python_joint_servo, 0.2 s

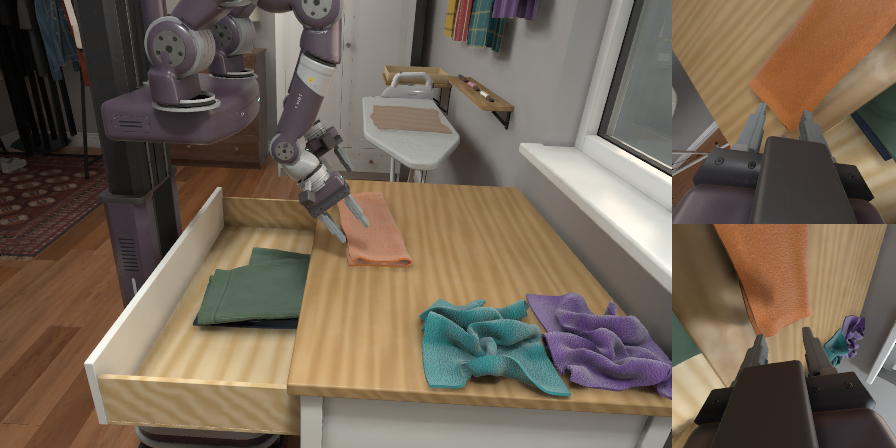R joints 3 41 49 110 0 -59 -97, 403 -209 237, 63 -4 -78, 78 8 62, 51. L joints -12 28 63 107 0 -54 -43, 367 125 244, 57 -12 -81, -69 -61 -39, 49. Torso joints 829. Base. Camera 395 -1115 680, -3 90 -43, 100 5 3
right.servo_j([0.056, 0.716, 0.855, 1.921, 0.006, -1.028, -1.701])
right.gripper.move(0.051)
left.servo_j([-0.207, 0.492, 1.099, 1.866, 0.001, -0.937, -0.745])
left.gripper.move(0.049)
torso.move(0.829)
base.move(0.000, 0.000, 0.000)

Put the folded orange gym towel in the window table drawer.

right.servo_j([0.067, 0.685, 0.817, 1.940, 0.007, -0.940, -1.706])
left.servo_j([-0.226, 0.489, 1.079, 1.865, 0.004, -0.899, -0.601])
left.gripper.move(0.053)
